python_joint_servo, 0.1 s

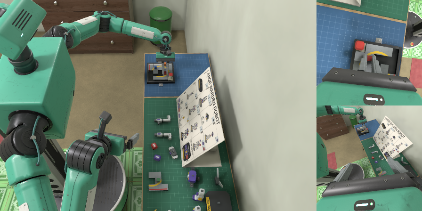R joints 44 62 -1 140 -67 86 -5, 371 -217 464, 27 70 -67, 96 -28 10, 110. L joints 38 63 -50 78 -83 75 -87, 563 466 43, -1 -44 -90, -100 1 0, 14. Torso joints 701. Base. Camera 483 -647 1186, 2 60 -80, 100 -3 0
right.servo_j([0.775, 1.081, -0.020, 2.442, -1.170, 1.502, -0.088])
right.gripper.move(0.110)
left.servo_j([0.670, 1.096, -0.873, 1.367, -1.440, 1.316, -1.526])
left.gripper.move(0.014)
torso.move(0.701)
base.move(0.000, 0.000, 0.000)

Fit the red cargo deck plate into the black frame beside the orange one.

left.servo_j([0.668, 1.094, -0.874, 1.364, -1.441, 1.313, -1.529])
left.gripper.move(0.000)
